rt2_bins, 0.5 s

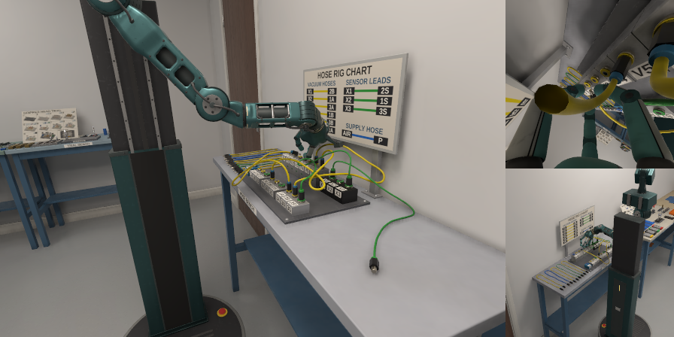R 43 557 993, -68 13 -72, 0 -98 -19, 18, tips 0 -18 152, 14 8 152, -15 8 152. Base. Camera 870 56 1230, -90 31 -30, 34 94 -6

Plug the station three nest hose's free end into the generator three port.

0 125 129 137 156 106 123 225 128 129 129 128 128 128 128 128 129 128 128 128
